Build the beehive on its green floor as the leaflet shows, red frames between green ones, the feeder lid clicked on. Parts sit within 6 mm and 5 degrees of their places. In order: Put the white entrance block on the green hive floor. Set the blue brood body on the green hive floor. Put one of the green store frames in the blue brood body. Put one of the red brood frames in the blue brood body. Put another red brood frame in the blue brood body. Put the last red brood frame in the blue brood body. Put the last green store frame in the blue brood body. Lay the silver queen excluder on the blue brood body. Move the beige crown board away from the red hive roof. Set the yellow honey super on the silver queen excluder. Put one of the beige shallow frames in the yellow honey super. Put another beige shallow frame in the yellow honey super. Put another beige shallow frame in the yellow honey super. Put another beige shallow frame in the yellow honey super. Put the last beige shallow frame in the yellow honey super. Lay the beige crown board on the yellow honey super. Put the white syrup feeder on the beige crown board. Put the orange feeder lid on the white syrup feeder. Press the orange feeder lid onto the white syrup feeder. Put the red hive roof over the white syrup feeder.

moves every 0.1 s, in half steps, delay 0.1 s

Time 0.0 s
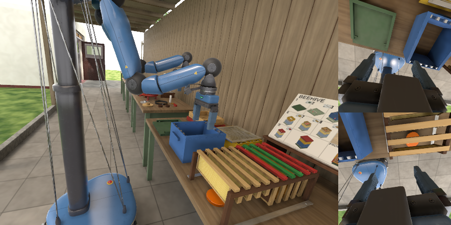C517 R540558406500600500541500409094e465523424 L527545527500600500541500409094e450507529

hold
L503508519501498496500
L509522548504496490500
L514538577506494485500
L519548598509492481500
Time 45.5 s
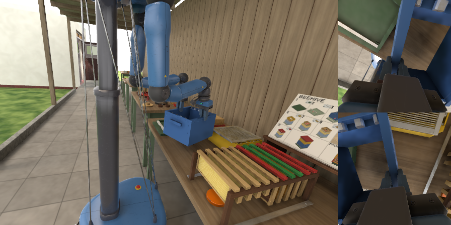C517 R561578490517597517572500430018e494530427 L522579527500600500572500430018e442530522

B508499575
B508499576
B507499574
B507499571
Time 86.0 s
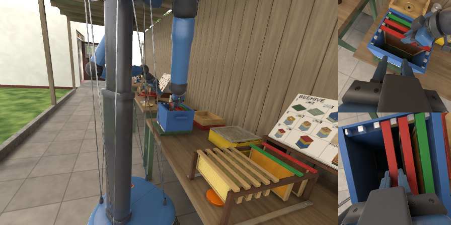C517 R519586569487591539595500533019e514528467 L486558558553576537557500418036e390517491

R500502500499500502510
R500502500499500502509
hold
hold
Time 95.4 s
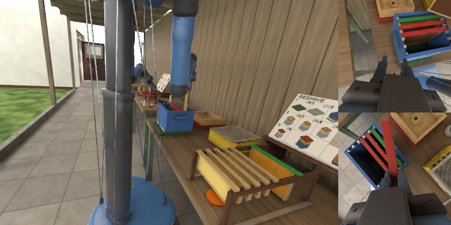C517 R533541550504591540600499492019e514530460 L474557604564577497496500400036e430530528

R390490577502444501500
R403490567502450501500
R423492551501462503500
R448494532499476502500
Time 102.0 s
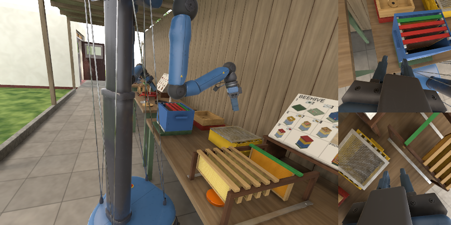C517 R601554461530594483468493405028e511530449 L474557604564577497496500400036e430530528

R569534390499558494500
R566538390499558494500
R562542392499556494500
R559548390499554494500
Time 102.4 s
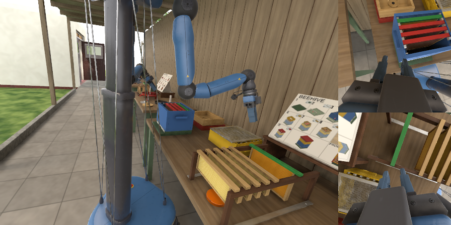C517 R616562437522593471430494428028e524529450 L474557604564577497496500400036e430530528

R554556394498552492500
R548560399497548491500
R534556416497536493500
R522546440497524493500
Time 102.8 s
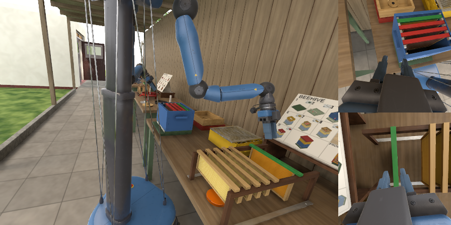C517 R627576412513592463408498461028e540526445 L474557604564577497496500400036e430530528

R510528468499514494500
hold
hold
R500500500
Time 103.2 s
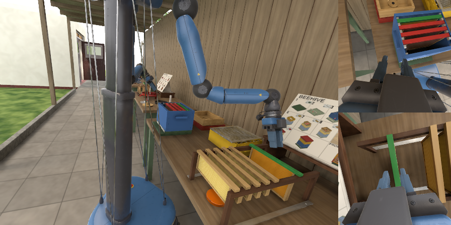C517 R629579408513592462406500467028e542525444 L474557604564577497496500400036e430530528

R500502500498498499505
R501522498
R500546500
R500556500
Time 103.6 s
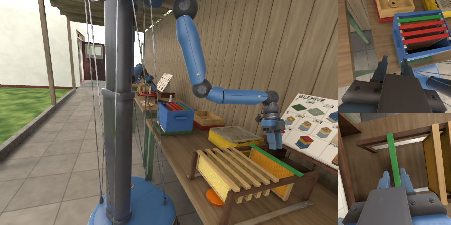C517 R629584408514591461406500466033e542525444 L474557604564577497496500400036e430530528

R500556500
R500546500
R500534500
R500518500
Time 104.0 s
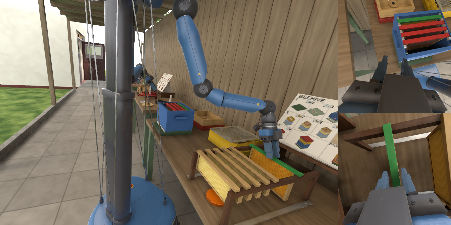C517 R629594408514591461406500466033e543524444 L474557604564577497496500400036e430530528

R500504500500500500500
hold
hold
R498500499500500500467
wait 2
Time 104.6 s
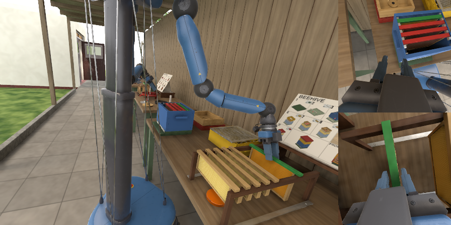C517 R629596408514591461406500466033e544524444 L474557604564577497496500400036e430530528

hold
hold
hold
R500496500
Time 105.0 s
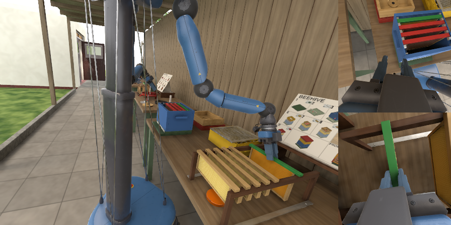C517 R629596408514591461406500466019e543524444 L474557604564577497496500400036e430530528

R500476500
R502450501
R502420501
R500396500
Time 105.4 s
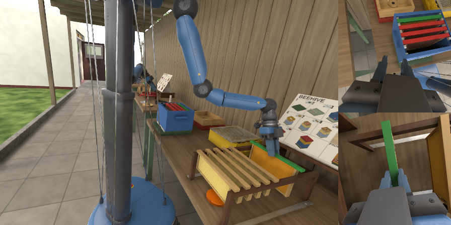C517 R629585408514591462406500466019e542525444 L474557604564577497496500400036e430530528

R498384499
R498382499
R499388502
R500398507500498500500
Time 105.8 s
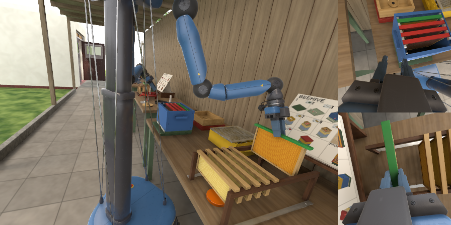C517 R628560409514591462406500466019e543524444 L474557604564577497496500400036e430530528

R495420535500482500500
R485444570500464500500
R473464598497450501500
R466476615498442499500
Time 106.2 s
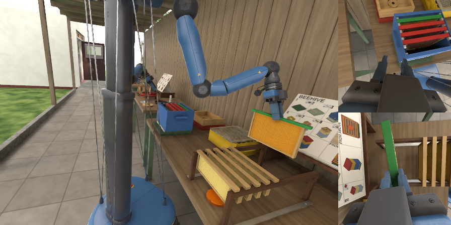C517 R626547422523591466417500444019e539526447 L474557604564577497496500400036e430530528

R459486622500438500500
R454490619502436501500
R450494618502436501500
R445496618500436500500
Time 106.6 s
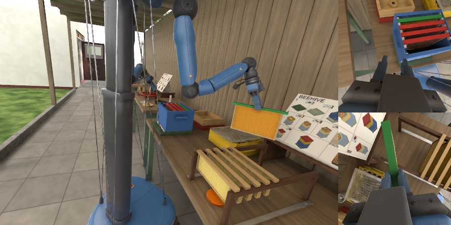C517 R615544449536591480452500412019e525529451 L474557604564577497496500400036e430530528

R439498616500436500500
R435498615502436501500
R432496616502436501500
R429498614500438500500
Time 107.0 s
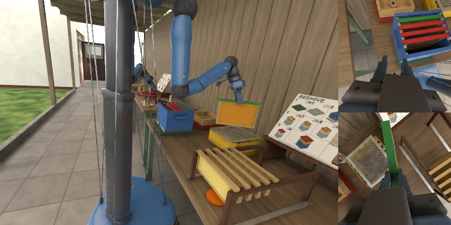C517 R601544475541591499499500400019e513530450 L474557604564577497496500400036e430530528

R424498610500438500500
R419498607502438501500
R417498606502438501500
R414498603502440501500
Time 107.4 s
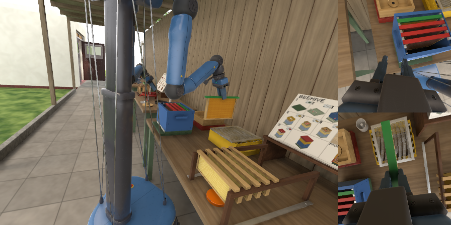C517 R584543498537591518544499410019e507530446 L474557604564577497496500400036e430530528

R411498601502442501500
R407498599502442501500
R405498595502442501500
R402496593499442502500
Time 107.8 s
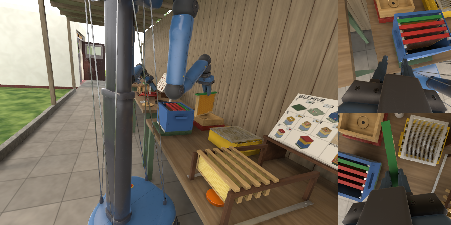C517 R564543520526591532578500438019e508530445 L474557604564577497496500400036e430530528

R399496590499444502500
R396496586502446501500
R394494582502446501500
R393494581502448501500
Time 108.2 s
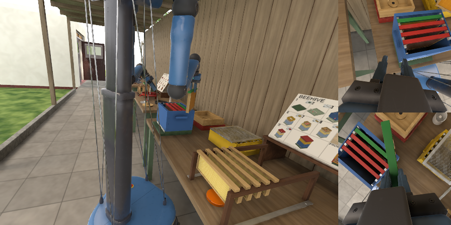C517 R544542536512591538596499470019e511530449 L474557604564577497496500400036e430530528

R390494577502450501500
R388492574502450501500
R386490570501452503500
R390490565499456502500
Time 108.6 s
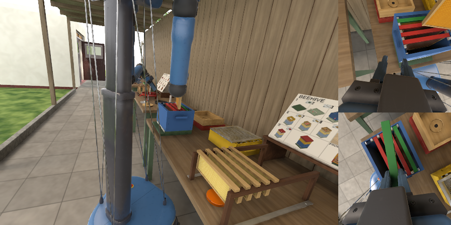C517 R520541553497591540600500508019e513530460 L474557604564577497496500400036e430530528

R407492550500464500500
R430494534502474501500
R460496519502486501500
R487496505
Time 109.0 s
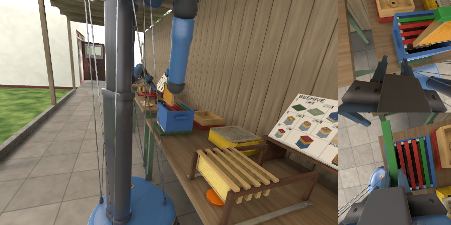C517 R501540563487591538595500532019e510528472 L474557605564577497496500400036e430530528

hold
hold
R503538502
R507580505502502501500
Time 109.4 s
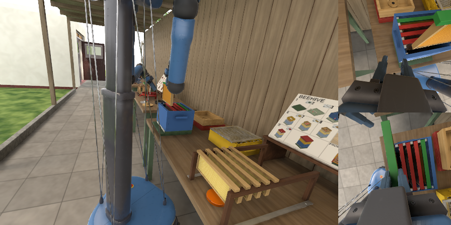C517 R501540563487591539595500533019e510528472 L474557604564577497496500400036e430530528

R505608503
R502620501504500501500
R498616499
R499604497502500501500
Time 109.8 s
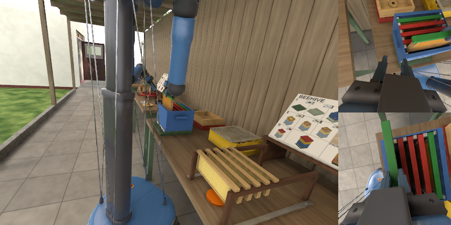C517 R502568564486590541595500532019e511530461 L474557604564577497496500400036e430530528

R499582497
R501562498
R499540497
R500522493
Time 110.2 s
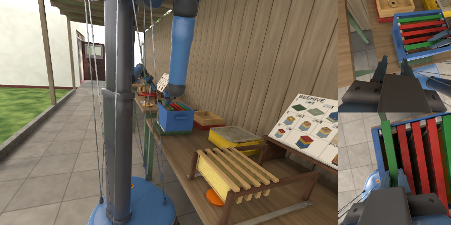C517 R502582564486590541595500532019e511530459 L474557604564577497496500400036e430530528

R499516494498500499500
R499516497497500498500
R500514500496500499500
R502510501
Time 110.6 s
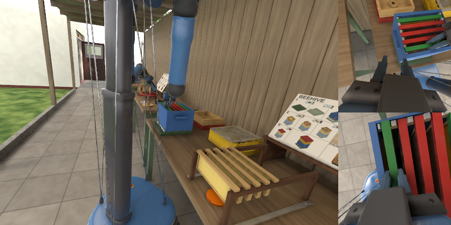C517 R501586563486591540595500532019e511530459 L474557604564577497496500400036e430530528

R501502503
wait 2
R502502501500502500510
R502502501500502500504
hold
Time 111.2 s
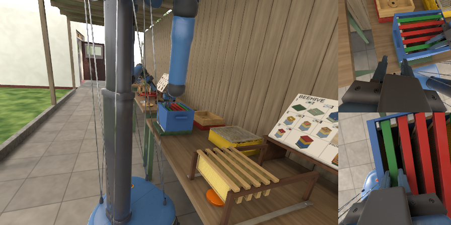C517 R501586563486591539595500532019e511530460 L474557604564577497496500400036e430530528

hold
R498502499500500500500
hold
R498484499
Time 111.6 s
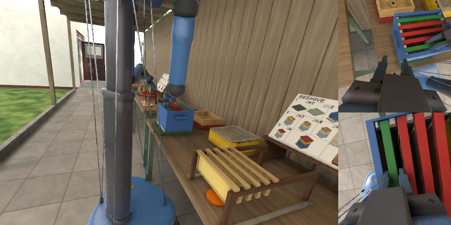C517 R502587563487591539595500532023e511530460 L474557604564577497496500400036e430530528

R498454499
R502436501500504500500 L511488498500496500500
R508438503502510501500 L529466496500490500500
R522440503503520502500 L557454495500478500500
